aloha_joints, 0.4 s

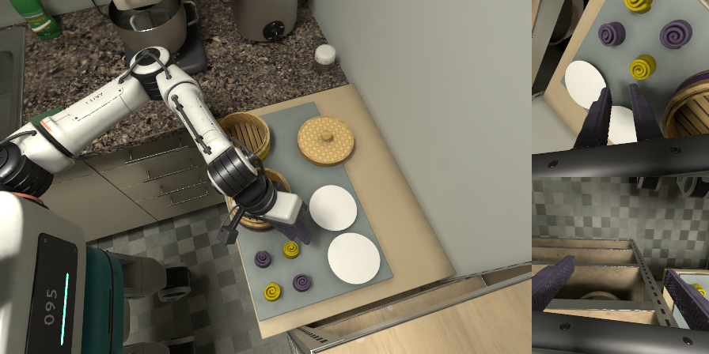R joints 123 58 -93 116 -63 104 -119, 361 -248 198, 0 1 -100, 0 100 1, 128. L joints 89 37 -81 107 75 -76 127, 536 77 97, 41 -25 -88, -73 49 -48, 26. Torso joints 362. Camera 459 -70 754, 4 41 -91, 98 -18 -3
[1.560, 0.650, -1.405, 1.859, 1.303, -1.330, 2.213, 0.20, 2.146, 1.007, -1.627, 2.018, -1.101, 1.811, -2.080, 1.00, 0.362]

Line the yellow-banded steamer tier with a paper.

[1.511, 0.619, -1.413, 1.792, 1.174, -1.221, 2.252, 0.20, 2.159, 1.030, -1.637, 2.025, -1.098, 1.825, -2.095, 1.00, 0.361]
